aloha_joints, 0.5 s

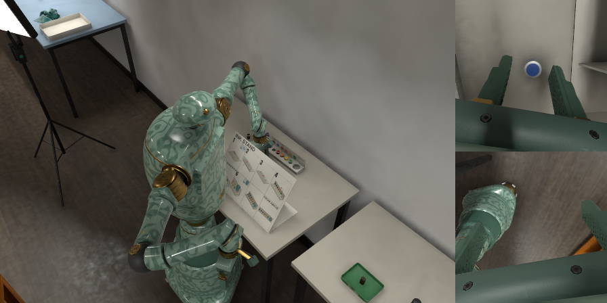R joints 117 84 -89 110 158 -145 85, 352 -448 371, 0 0 -100, 0 -100 0, 110. L joints 21 97 -70 134 60 -40 19, 232 365 58, 18 -19 -97, -72 -69 0, 44. Torso joints 415. Base. Camera 601 -1051 1541, -27 67 -70, 94 34 -3
[0.370, 1.698, -1.225, 2.339, 1.039, -0.694, 0.332, 0.40, 2.037, 1.458, -1.558, 1.912, 2.759, -2.522, 1.491, 1.00, 0.415, 0.000, 0.000, 0.000]

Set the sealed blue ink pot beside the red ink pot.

[0.350, 1.663, -1.247, 2.302, 1.003, -0.665, 0.322, 0.40, 2.037, 1.457, -1.558, 1.912, 2.759, -2.522, 1.491, 1.00, 0.415, 0.000, 0.000, 0.000]
